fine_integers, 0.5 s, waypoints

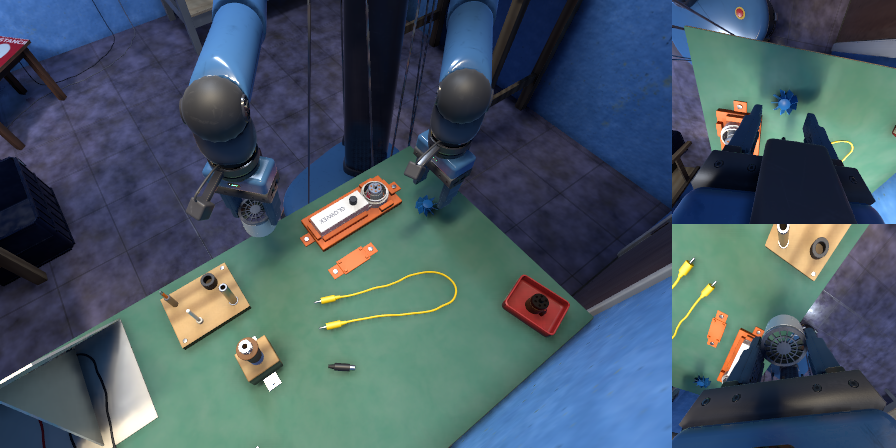R 555 -76 131, 0 0 -100, 0 -100 0, 57. L 391 215 66, 0 0 -100, 67 74 0, 60. Base. Camera 847 152 658, -49 -15 -86, -24 97 -3
55490,-7588,13059,-31397,-53,35,5686,39066,21531,6622,-11259,-29321,14,6035,0,0,0

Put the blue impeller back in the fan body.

55499,-7597,13064,-31395,-53,37,4701,39090,21637,1418,-11260,-29329,22,6035,10,1,3
